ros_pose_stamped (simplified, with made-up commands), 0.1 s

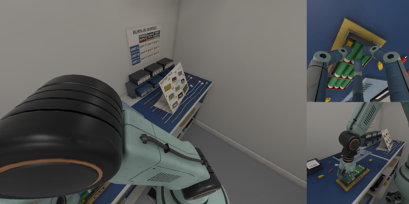R 291 358 62, 21 0 -98, 98 0 21, 23, tips 0 -22 148, 16 9 147, -16 10 146. Base. Camera 26 149 680, 47 -53 -70, -75 -66 0
pose: {position: {x: 0.2906, y: 0.3575, z: 0.0618}, orientation: {x: 0.702, y: 0.705, z: 0.073, w: 0.073}}
gripper: {position: 0.0232}
thumb: {thumb_x: 0.0000, thumb_y: -0.0220, thumb_z: 0.1483}
index: {index_x: 0.0159, index_y: 0.0091, index_z: 0.1466}
middle: {middle_x: -0.0159, middle_y: 0.0095, middle_z: 0.1465}
base: {forward: 0.0000, left: 0.0000, turn_left: 0.000}

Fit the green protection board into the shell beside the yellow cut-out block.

pose: {position: {x: 0.2910, y: 0.3564, z: 0.0617}, orientation: {x: 0.702, y: 0.705, z: 0.072, w: 0.073}}
gripper: {position: 0.0213}
thumb: {thumb_x: 0.0000, thumb_y: -0.0192, thumb_z: 0.1472}
index: {index_x: 0.0155, index_y: 0.0092, index_z: 0.1464}
middle: {middle_x: -0.0155, middle_y: 0.0091, middle_z: 0.1462}
base: {forward: 0.0000, left: 0.0001, turn_left: 0.000}
